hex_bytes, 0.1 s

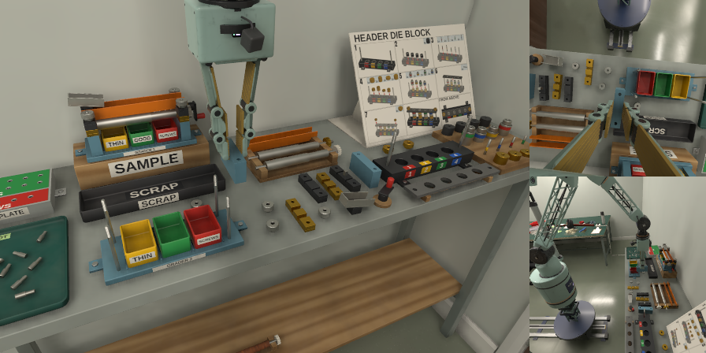R -50 322 587, 0 100 2, -93 1 -38, 21. Base. Camera 472, 2 56 83, 100 -3 0

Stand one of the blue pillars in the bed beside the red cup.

8A687076D8008017EBEE8800800800
